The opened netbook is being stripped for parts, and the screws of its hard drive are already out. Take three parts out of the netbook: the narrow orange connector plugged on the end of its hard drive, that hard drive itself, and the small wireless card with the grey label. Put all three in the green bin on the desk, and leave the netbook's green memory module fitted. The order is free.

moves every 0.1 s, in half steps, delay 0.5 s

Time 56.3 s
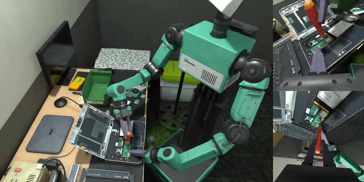C543 R492709390523575438593502537019e525673479 L494731383427554541558517580000e601668370

R497506494506500499500
R497508490512500499500
R497510486514500497500
R495510486514500497500
R497510486516500497500
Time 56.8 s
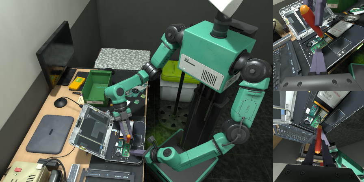C543 R491709388524579443593499537019e523672476 L494731383427554541558517580000e601668370

R497510488516500497500
R497512488516500497500
R497512490516500497500
R497510492514500497500
R497508494512500499500
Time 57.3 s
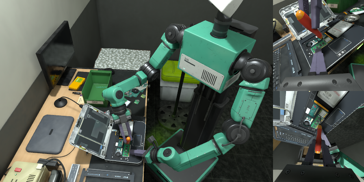C543 R491710385525584452593494537019e519669471 L494731383427554541558517580000e601668370

hold
hold
hold
R498500504492500499500
R499498510486500501500e518520526
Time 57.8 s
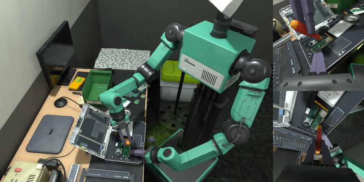C543 R491712382527590464592487536019e515665463 L494731383427554541558517580000e601668370

R500494518478500502500
R502494522472500502500
R502492524470500501500
R502492524472500502500
R500492522474500504500
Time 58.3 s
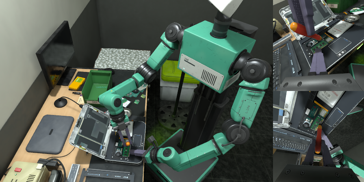C543 R491712382527590466592486536019e515665463 L494731383427554541558517580000e601668370

R500494518480500502500
R499496514486500501500
R499498510492500501500
R499500508496500500500
R499500506496500500500
